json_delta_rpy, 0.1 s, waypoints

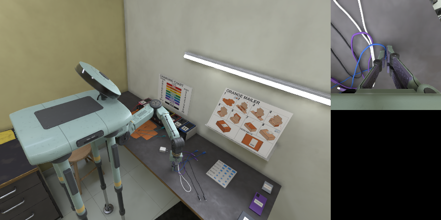R 474 -308 779, 0 0 -100, -68 73 0, 3. Base. Camera -204 -777 1808, 63 56 -55, 70 -71 8

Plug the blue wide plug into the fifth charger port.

{"arm": {"position": {"x": 23.2, "y": -23.5, "z": 56.0}, "rotation": {"roll": -0.1, "pitch": -0.1, "yaw": 0.0}, "grip": 0.00}, "base": {"forward": -0.3, "left": -0.1, "turn_left": 0.0}}
